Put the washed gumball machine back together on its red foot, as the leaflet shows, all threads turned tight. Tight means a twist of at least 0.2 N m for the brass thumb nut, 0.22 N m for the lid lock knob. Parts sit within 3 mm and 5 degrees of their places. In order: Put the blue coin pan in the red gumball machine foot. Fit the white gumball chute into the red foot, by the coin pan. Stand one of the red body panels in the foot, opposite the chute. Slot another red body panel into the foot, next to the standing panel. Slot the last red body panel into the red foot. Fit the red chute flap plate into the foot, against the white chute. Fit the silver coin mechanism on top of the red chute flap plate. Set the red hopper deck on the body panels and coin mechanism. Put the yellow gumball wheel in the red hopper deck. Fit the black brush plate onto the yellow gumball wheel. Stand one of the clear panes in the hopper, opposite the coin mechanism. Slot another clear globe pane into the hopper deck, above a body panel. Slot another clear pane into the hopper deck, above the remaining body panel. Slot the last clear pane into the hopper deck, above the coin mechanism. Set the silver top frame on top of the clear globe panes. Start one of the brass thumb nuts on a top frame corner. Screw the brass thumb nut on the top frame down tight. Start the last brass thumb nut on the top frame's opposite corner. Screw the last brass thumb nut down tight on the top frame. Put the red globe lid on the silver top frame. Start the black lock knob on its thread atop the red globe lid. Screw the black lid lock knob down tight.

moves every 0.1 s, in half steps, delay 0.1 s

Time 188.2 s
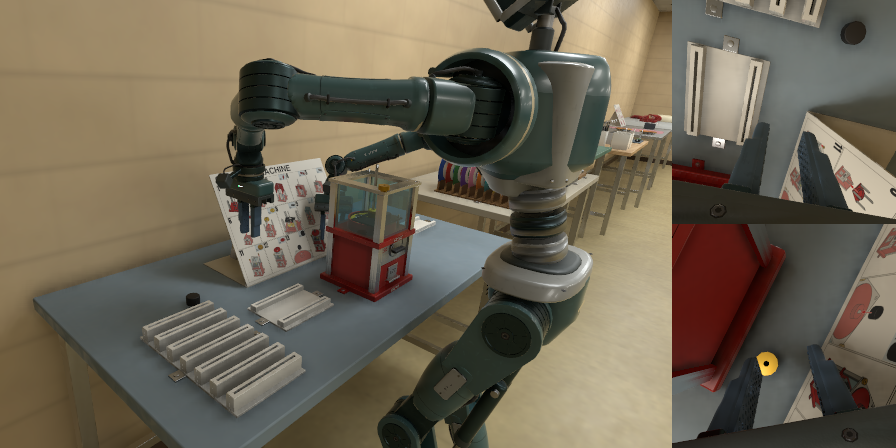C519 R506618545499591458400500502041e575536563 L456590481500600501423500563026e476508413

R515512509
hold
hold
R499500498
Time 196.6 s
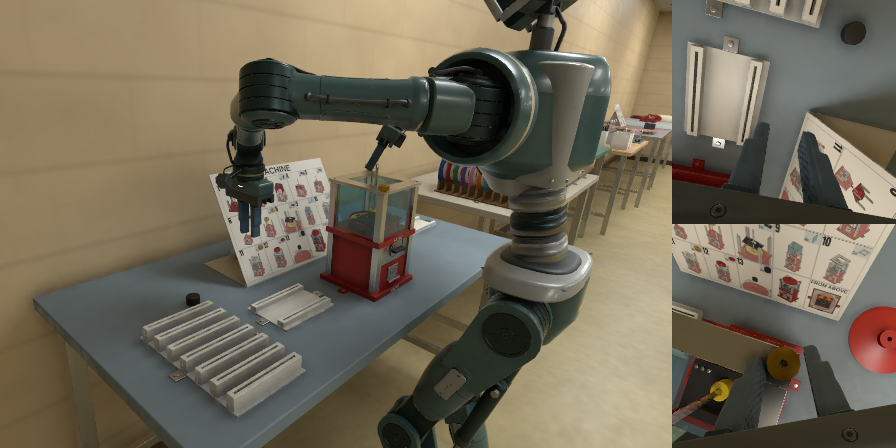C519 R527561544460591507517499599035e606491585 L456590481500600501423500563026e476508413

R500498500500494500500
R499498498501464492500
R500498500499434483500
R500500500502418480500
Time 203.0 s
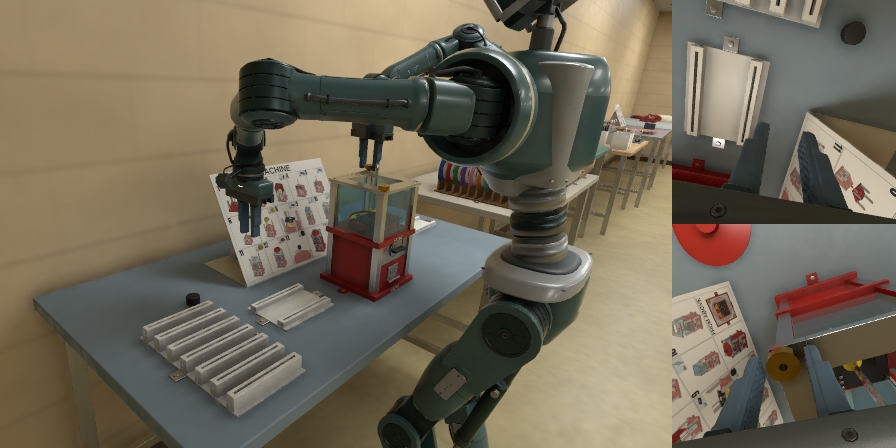C519 R527562543501600500572499431035e589475571 L456590481500600501423500563026e476508413

R500500500500406500500
R500500500500384500500
R500500500499380498500
R500502500499380498500e502520512
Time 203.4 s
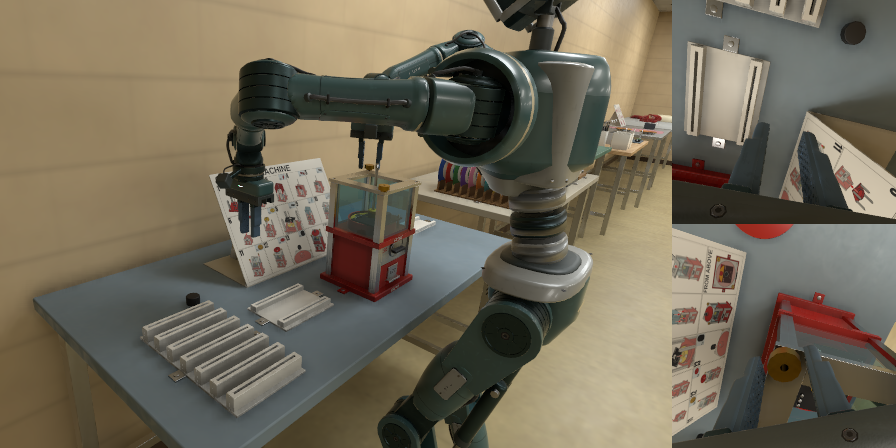C519 R527562543501600500600499491035e590479573 L456590481500600501423500563026e476508413

R500500500498380501500
R500500500498380501500
R501502502500380500500
R501500502500380500500
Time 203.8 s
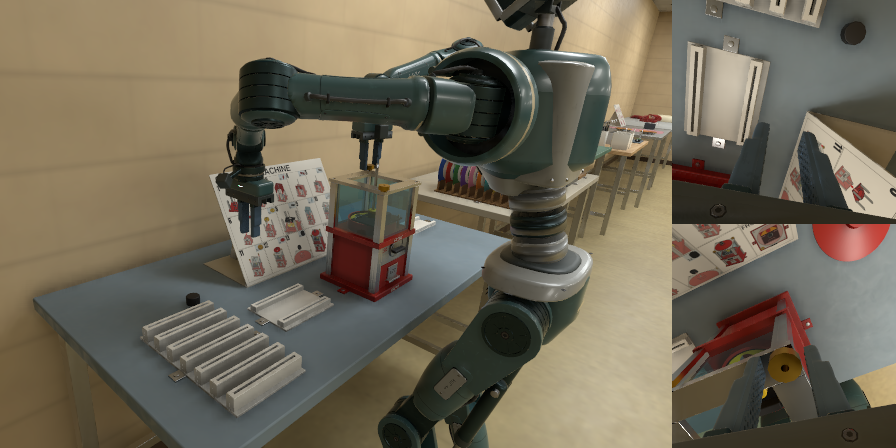C519 R527562543501600500570499571035e591483576 L456590481500600501423500563026e476508413

R500500500499380498500e502514506
R500500500499380498500
R499500498500380500500
R500500500500380500500
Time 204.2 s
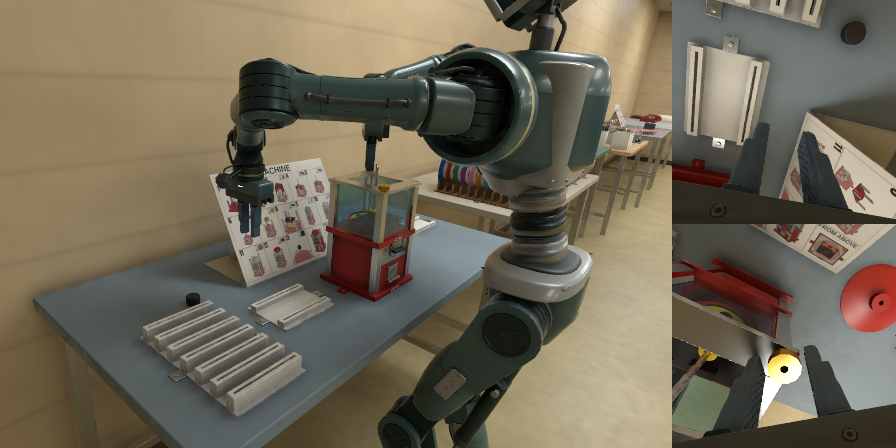C519 R527562544502600500489500599035e591487577 L456590481500600501423500563026e476508413

R500500500499380498500e501512504
R500500500497380500500
R500500500497380500500
R500500500500380500500
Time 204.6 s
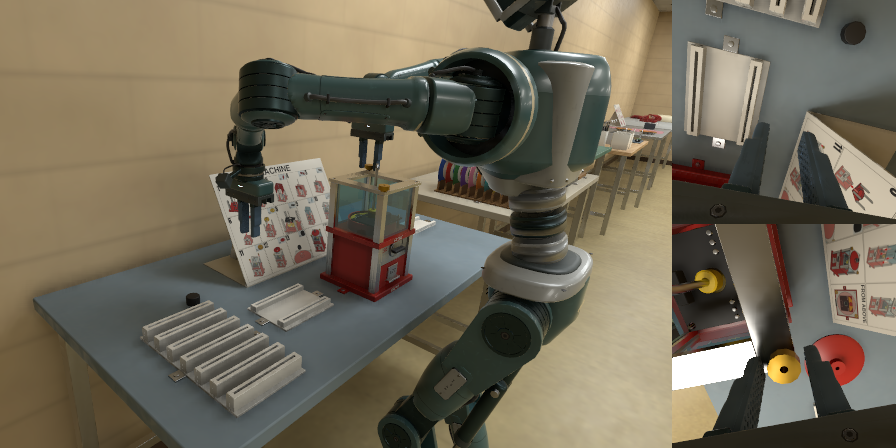C519 R527562543502600500416502555035e591490578 L456590481500600501423500563026e476508413

R500500500500380500500e503506503
R500500500500380500500
R500500500499380498500
R500502500499380498500
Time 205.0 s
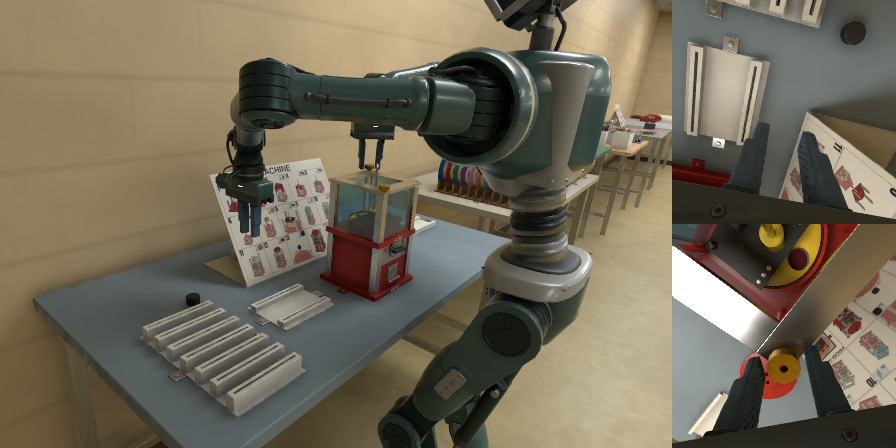C519 R527562543501600500405501470035e592493579 L456590481500600501423500563026e476508413

R498500501500380500500
R500500500500380500500e501506502
R500500500499380498500
R500500500499380498500
